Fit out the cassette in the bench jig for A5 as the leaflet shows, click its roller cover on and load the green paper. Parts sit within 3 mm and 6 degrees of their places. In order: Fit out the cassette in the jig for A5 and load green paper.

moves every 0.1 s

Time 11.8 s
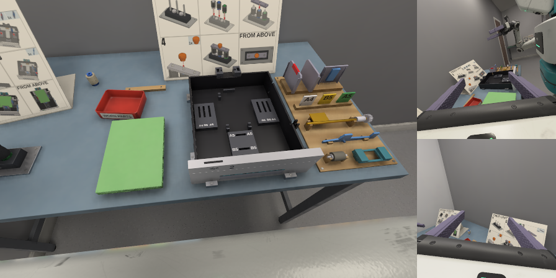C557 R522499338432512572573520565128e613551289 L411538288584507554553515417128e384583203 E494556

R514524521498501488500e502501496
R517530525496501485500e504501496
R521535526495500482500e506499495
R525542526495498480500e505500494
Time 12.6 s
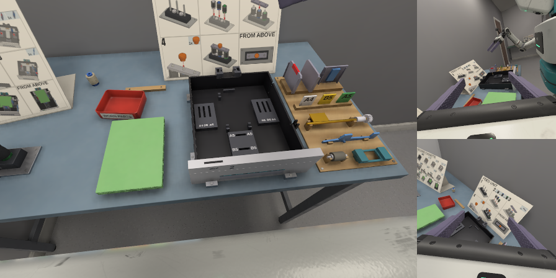C557 R543534358445556561569490572128e617552283 L411538288584507554553515417128e384583203 E494556

R540555507490487481500
R542554501490485483500
R542552495491483485500
R541548490491481488500e508497490
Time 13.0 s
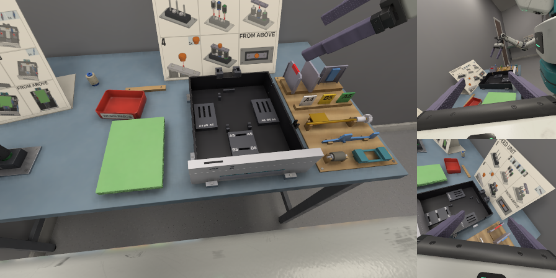C557 R561558359450577539547486587128e621552279 L411538288584507554553515417128e384583203 E494556

R540544486491481491500e508494491
R539538483492481494500
R536534481493482496500
R533529480495483499500e506497492
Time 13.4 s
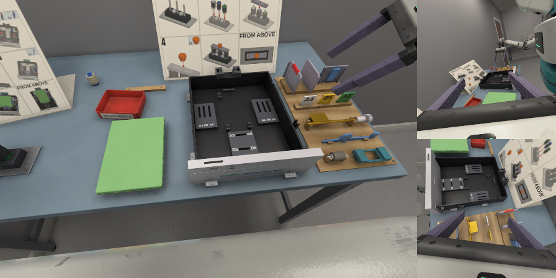C557 R578575352450585515519494598128e624550275 L411538288584507554553515417128e384583203 E494556

R530524480496484501500e506496492
R527519481497486501500e504497494
R523516482497489502500e503499495
R520512484498491503500e503499496
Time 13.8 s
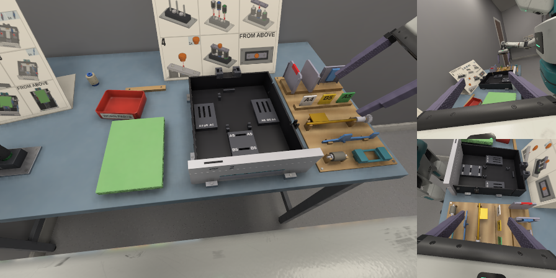C557 R590584343446584499498499600128e626549272 L411538288584507554553516417128e384583203 E494556

R515508487499492503500e503497496
R511506491500494502500
R507504494500497501500
R504502497
